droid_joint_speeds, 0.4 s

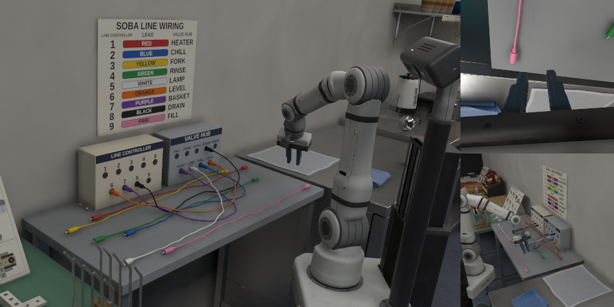R joints 68 -4 124 -24 45 59, 157 -408 117, -15 -38 -91, 92 -38 1, 23. Torso joints 370. Base. Camera 436 1271 681, -3 -95 -32, -100 0 9

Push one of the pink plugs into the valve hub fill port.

[0.30, 0.29, 0.07, -0.24, -0.23, 0.53, 0.79, 0.000, 0.000, 0.000, 0.000]
